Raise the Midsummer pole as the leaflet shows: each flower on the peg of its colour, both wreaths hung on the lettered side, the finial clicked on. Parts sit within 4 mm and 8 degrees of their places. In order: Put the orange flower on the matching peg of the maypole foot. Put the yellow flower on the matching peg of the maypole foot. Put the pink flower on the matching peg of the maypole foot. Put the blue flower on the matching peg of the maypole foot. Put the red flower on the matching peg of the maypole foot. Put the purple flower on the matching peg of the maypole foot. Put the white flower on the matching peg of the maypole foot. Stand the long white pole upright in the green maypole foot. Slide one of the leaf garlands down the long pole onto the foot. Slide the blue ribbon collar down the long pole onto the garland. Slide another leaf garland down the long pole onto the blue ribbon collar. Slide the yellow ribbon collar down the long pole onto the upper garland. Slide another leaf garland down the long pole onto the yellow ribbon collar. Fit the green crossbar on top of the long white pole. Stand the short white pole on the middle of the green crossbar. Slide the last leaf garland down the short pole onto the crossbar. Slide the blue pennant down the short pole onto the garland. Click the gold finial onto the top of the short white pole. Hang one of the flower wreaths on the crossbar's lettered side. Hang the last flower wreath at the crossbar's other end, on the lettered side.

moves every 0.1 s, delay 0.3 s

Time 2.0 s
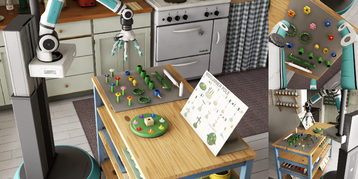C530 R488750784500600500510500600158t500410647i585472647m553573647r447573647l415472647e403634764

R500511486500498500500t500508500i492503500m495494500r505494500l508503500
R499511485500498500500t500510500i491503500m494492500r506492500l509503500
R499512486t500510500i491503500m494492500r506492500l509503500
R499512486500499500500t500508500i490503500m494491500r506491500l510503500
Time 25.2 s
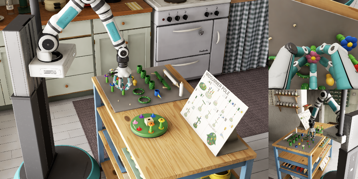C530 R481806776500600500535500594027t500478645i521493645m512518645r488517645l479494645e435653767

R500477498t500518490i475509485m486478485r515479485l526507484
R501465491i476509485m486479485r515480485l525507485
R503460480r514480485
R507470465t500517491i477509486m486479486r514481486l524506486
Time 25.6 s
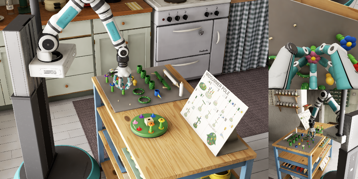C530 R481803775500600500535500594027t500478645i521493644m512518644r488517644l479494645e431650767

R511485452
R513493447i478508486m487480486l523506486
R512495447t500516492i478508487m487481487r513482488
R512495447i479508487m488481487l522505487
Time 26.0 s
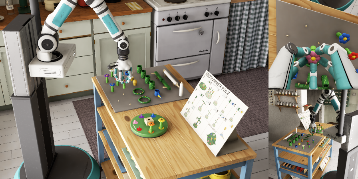C530 R483789764500600500535500593027t500478645i521493645m512518645r488517645l479494645e424644759

R511496446r512483488
R511496446t500515492i480508488m489482488l521505488
R512496446i481507489m489483489r512484489l520505489
R512496446t500514492m490483489r511485489
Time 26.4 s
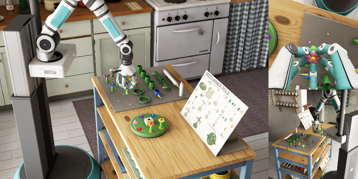C530 R488787740500600501535499594027t500478645i521493645m512518645r488517645l479493645e425645748

R512495447t500514493i482507490m490483490r511485490
R511495447m490484490l519504490
R511498448
R510509454t500513493r510486490
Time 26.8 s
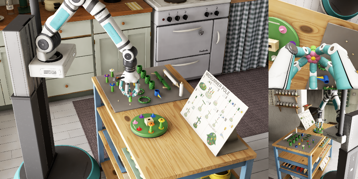C530 R493785716500600501535499594027t500478645i521493645m512518645r488517645l479493645e428649737

R508520464i483507490m491484490r510486491l518504490
R505524480
R501521493
R499511500
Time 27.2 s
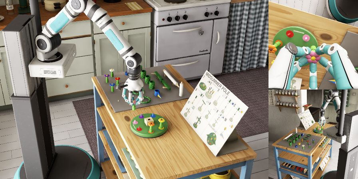C530 R497788694500600501535499594027t500477645i521493645m512518645r488517645l479493645e432657727

R499502501
hold
hold
R499501500
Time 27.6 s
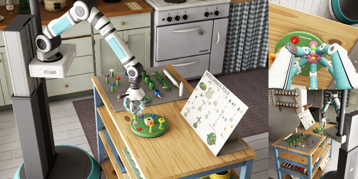C530 R498795691500600500535500594027t500477645i521493645m512518645r488517645l479493645e435660725

R498503500
R498507500
R498510501
R499512500
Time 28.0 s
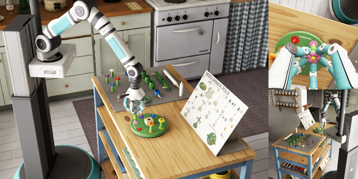C530 R498796691500600500535500594027t500477645i521493645m512518645r488517645l479493645e435661725

R500511500
R499506500
hold
hold
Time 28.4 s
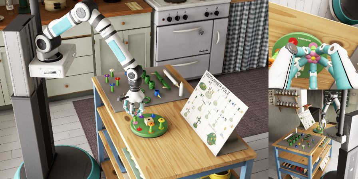C530 R498800691500600500535500594027t500477645i521493645m512518645r487517645l479493645e437664724

R499500500t500510495i487505493m494488493r508490494l514502493
Rt500503498i495502498m498496498r503497498l505501498
R499500500t500499500i501500500m500501500r499500500l499500500
Rr499500500
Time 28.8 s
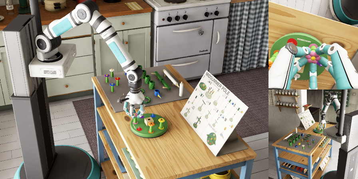C530 R498802691500600500535500594028t500477645i521493645m512518645r487517645l479493645e437664724

Rt500499500m500500499r499500500
R499498500i500500499m501500500r500501500l500500499
R499491500t500497500i503499500m502502500r499502500l498499500
R499483500t500493500i508498500m505506500r495507500l492497500
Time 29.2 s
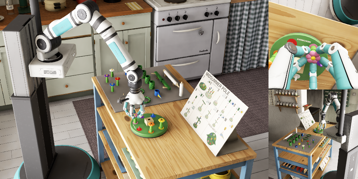C530 R498802691500600500535500594031t500475646i523492645m513520645r486518646l477493646e437664724

R498478503t500491501i510497501m506508501r494509501l490496501
R495478509i507498501l492497501
R488487524500501500500m503504501
R481497539500503500500
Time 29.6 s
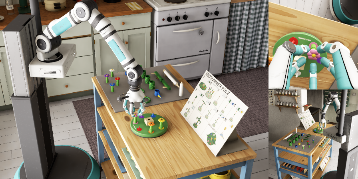C530 R498796691500600500536500593044t500469646i529490645m517524645r482524646l471491646e435660725

R477501547500503500500t500499500r499501500
R476502549500503500500
R476502549500504500500
R477502549500503500500
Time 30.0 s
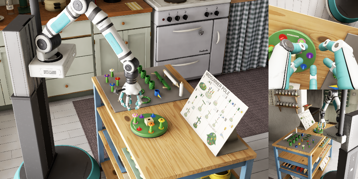C530 R491793707500600500538500592052t500466647i533489646m520528646r480528647l467489646e430653733

R477502549501503500500
R476502548501503500500
R476502548501503500500
R476502549501503500500
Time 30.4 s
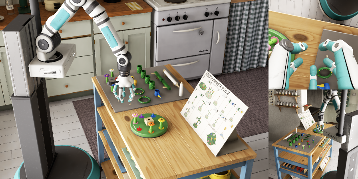C530 R482794729500600499543500590053t500465647i533489646m520528646r479528646l467489646e427647744

R476502549500504500500
R476503548500504501500
R477503548501503501500
R477502548501503500500
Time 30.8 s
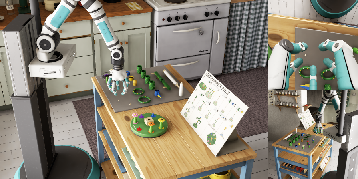C530 R472796752501600499548501588053t500465647i533489646m520528646r479528646l467489646e423643755

R477502546501503500500
R478502543501503500500
R483501534501502500500
R489500522501501500500
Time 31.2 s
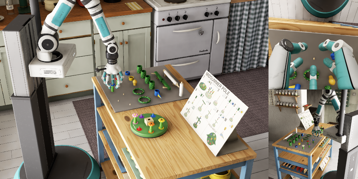C530 R463797774500600499552501585053t500465647i533489646m520528646r479528646l467489646e421642766

R495500510501501500500m501500500
hold
R499499500
hold
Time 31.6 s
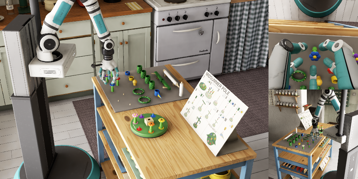C530 R458798785500600499554501584053t500465647i533489646m520528646r479528646l467489646e419642772

R500500500t500502500i499500500m499499500r501499500l501501500
R507506502t500505500i496501500m497496500r503496500l504502500
R513513505501500500500t500509500i493502500m495494500r505493500l508503500
R511518505i490503500m494492500r506492500l510503500
R505519502t500505500i496501500m497496500r503496500l505501500
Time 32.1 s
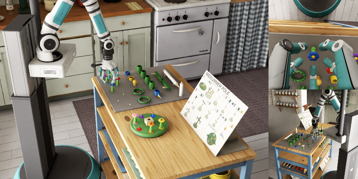C530 R458798785500600499555500584052t500466647i532489646m520528646r480528646l468489646e420643773

R500511500t500504500i496502500m497496500r503496500l505501500
R499503499t500503498i497501498m498497498r503496498l504501498
Rt500509496i488504494m492489494r508489494l513504494
R499499499t500499500i501500500m499499500r501500500l500501500
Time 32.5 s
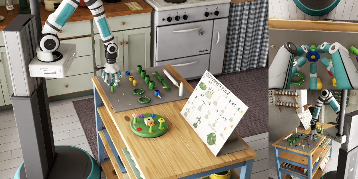C530 R463806787500600500555500584035t500474647i525492646m515521647r485521647l476492647e428648775

Rt500504499i495502498m497496498r504495498l506502498
Rt500510496i486504494m492489494r509488493l514505493
Rt500516492i479507489m487482488r513481488l521507488
R499497499t500514493i481506490m488484489r511483489l519507489
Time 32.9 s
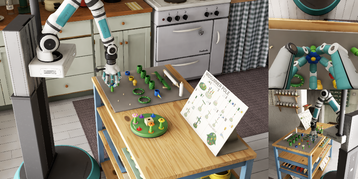C530 R463806787500600500555500584031t500476646i523492646m514519646r487519646l478493646e428648775

R499488499t500512494i484505492m490486491r510485491l516506491
R500476498t500510495i486504493m491488493r508487492l514506492
R505465492t500509496i487503494m492489494r507488493l513505493
R513460483i488503494m493490494r507489493l512505493
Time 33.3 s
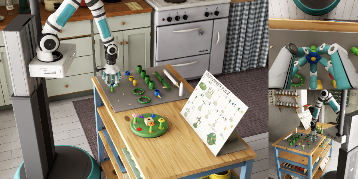C530 R463805787500600500555500584028t500478646i522493645m513518645r488518646l480493646e426647774

R523471471t500508496i488503495r506489494l511505494
R531486461i489503495m494491495r506490494
R534494457r506490495l510505495
R535496456t500508496i490502495m494492495
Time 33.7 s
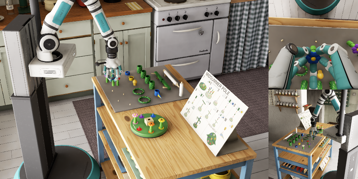C530 R467791782501600500555499584028t500478646i522493645m513518646r487518646l479493646e417640767

R535496456r505491495
R534496456l510504495
R534497457t500507497
R534497457
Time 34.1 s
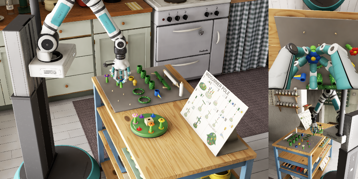C530 R482788762500600501555500584028t500478646i522493646m513518646r487518646l479493646e423643758

R534496456t500508496i489502495m494491495r506490494
R535496456
R535496457
R534496457
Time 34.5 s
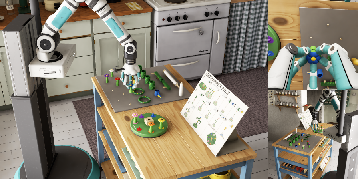C530 R497786743500600500555500584029t500477646i522493645m513518645r487518646l479493646e430649749

R534496457i489503495l511505494
R533498458
R529508462
R524520469
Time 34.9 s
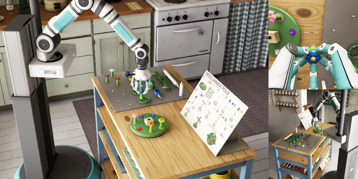C530 R512785723500600500555500584028t500477646i522493645m513518645r487518646l479493646e438657740

R513524483
R504521495i488503494m493491495r506489494
R500511500
R498503501
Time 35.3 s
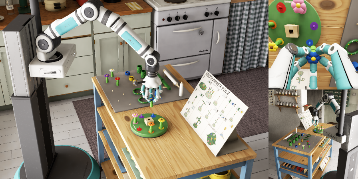C530 R524791707499600500555500584028t500477646i522493645m513518646r487518646l479493646e446670733

hold
hold
R500502500
R500505500
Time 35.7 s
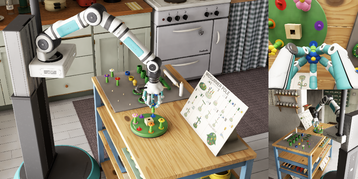C530 R524795707500600500555500584028t500477646i522493645m513518646r487518646l479493646e447671733

R500508501
R499510501
R498512500
R499511499
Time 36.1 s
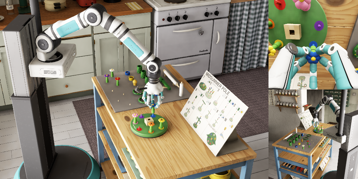C530 R524797707500600500555500584028t500477646i522493645m513518646r487518646l479493646e447673733

R499506499t500509496r505489494
hold
R499499500i488502495m494490495
hold
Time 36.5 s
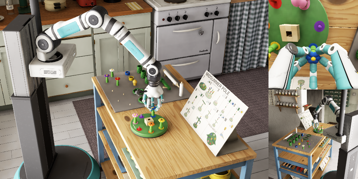C530 R524802707500600500555500584028t500477646i522493645m513518646r487518646l479493646e449675732

Rt500506497i491502496m495493496r504492496l509504496
R499500500t500502499i497501499m498498499r501497499l503501499
Rt500499500i500501500m500501500r500501500l499500500
R499500500i501500500
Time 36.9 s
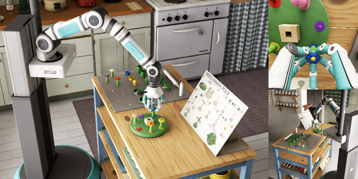C530 R524802707500600500555500584028t500477646i522493646m513518646r487518646l479493646e449675732

Rt500499500m501501500r500501500
Ri501499500r499500500l499500500
R499498500t500497500i503499500m502502500r498502500l497499500
R499491500t500493500i507497500m504505500r495506500l492498500
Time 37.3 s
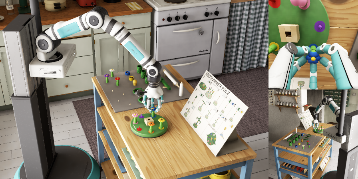C530 R524803707500600500555500584032t500476646i524493646m514520646r486520646l477492646e449675732

R499483500t500491500i509497500m506508500r494508500l490497500
R497478503t500493500
R494478508
R485486522500501500500
R476496536500503501500t500499500
